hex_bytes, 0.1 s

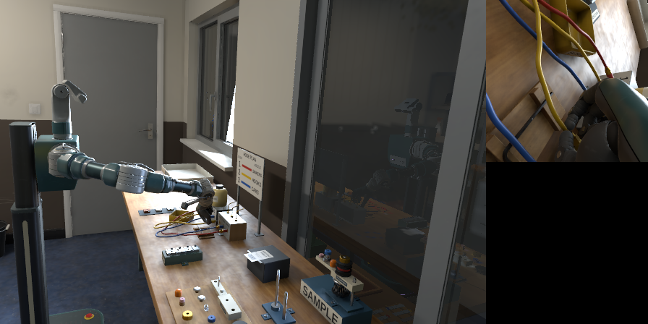R -127 615 1510, 38 92 12, -49 9 87, 0, tips 18 39 107, 19 55 108, 7 44 67, -10 42 60, -22 41 54. Base. Camera 653, 1 20 98, 100 -5 0

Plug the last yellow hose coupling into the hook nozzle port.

800800800800800800FFF800800800800800800800800800800800800800800800800800800
